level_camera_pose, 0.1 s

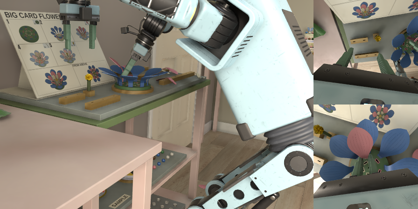R -107 205 1249, -49 87 -4, -7 0 100, 16. L -232 94 1062, 1 100 0, 76 0 65, 71. Base. Camera 1085, 1 25 97, 100 -5 0
R473551562451587496493500600016 L442523516501600500576500565071 B500500500

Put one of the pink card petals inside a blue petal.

R473552562451587496493500600013
